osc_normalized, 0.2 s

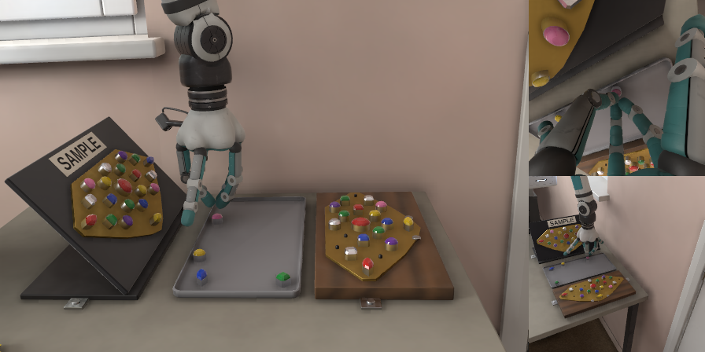R 450 254 786, 0 0 -100, 99 10 0, 3, tips 0 -9 146, 108 -35 133, 7 7 146, -7 7 147, -108 -35 133. Base. Camera 598 -587 1100, -8 95 -31, 100 6 -5

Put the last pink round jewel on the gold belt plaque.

[0.000, 0.000, 0.000, 0.000, 0.000, 0.000, 0.96, 0.000, 0.000, 0.000, 0.000, 0.000, 0.000, 0.000, 0.000, 0.000, 0.000, 0.000, 0.000, 0.000, 0.000, 0.000, 0.000, 0.000, 0.000]
